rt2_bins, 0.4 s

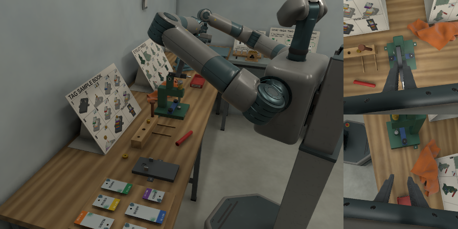R 651 -282 229, -1 26 -97, 100 3 0, 40. L 605 -49 232, 24 9 -97, 35 -94 0, 12. Base. Camera -134 1020 751, 51 -70 -51, -80 -60 3

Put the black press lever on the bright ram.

0 128 128 128 128 128 128 176 128 128 118 128 128 128 255 128 128 128
